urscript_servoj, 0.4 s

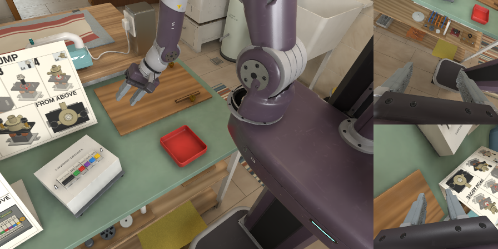R joints 81 22 54 93 109 34 -79, 236 -546 944, 57 -24 -79, 76 -22 62, 42. L joints 34 28 14 129 54 44 17, 314 208 1030, 9 -63 -77, -98 -20 6, 94. Torso joints 805. Base. Camera 430 30 1489, -41 -52 -75, -82 57 5
servoj([1.4111, 0.3920, 0.9343, 1.6306, 1.9013, 0.5869, -1.3823]) # right
rq_move(141) # right
servoj([0.5998, 0.4856, 0.2434, 2.2501, 0.9509, 0.7727, 0.2969]) # left
rq_move(0) # left
set_torso([0.805])
set_base([0.000, 0.000, 0.0000])

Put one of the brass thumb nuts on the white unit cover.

servoj([1.6459, 0.2136, 1.1107, 1.5905, 1.7597, 0.4606, -1.9506]) # right
servoj([0.5993, 0.4853, 0.2437, 2.2500, 0.9519, 0.7724, 0.2965]) # left
